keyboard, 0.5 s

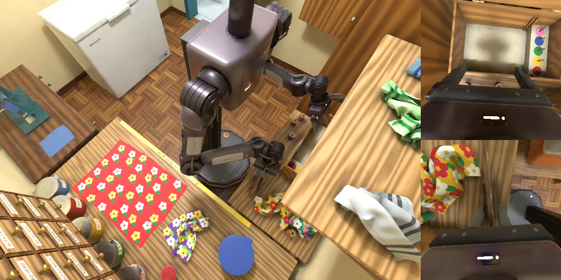R 213 961 245, -12 97 -23, -88 0 48, 29. L 501 838 474, 39 87 -31, -62 0 -79, 110. Base. Camera 1879, -3 91 41, 100 4 0

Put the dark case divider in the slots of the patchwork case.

R> s1 x29
